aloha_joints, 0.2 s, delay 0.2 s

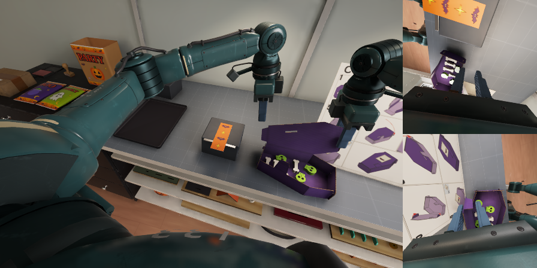R joints 92 13 -89 61 83 -100 -57, 571 -108 968, 0 -19 -98, -97 -24 5, 27. L joints 84 25 -74 74 88 -93 -28, 554 102 978, 0 -18 -98, 97 24 -4, 24. Torso joints 377. Base. Head 31 45. Camera 99 42 1308, 61 37 -70, 52 -85 0
[1.470, 0.438, -1.297, 1.287, 1.541, -1.628, -0.487, 0.22, 1.598, 0.227, -1.548, 1.066, 1.455, -1.748, -0.988, 0.24, 0.377, 0.000, 0.000, 0.000, 0.547, 0.778]

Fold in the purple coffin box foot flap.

[1.470, 0.439, -1.297, 1.287, 1.541, -1.627, -0.487, 0.22, 1.596, 0.265, -1.541, 1.145, 1.458, -1.758, -0.945, 0.39, 0.377, 0.000, 0.000, 0.000, 0.547, 0.778]
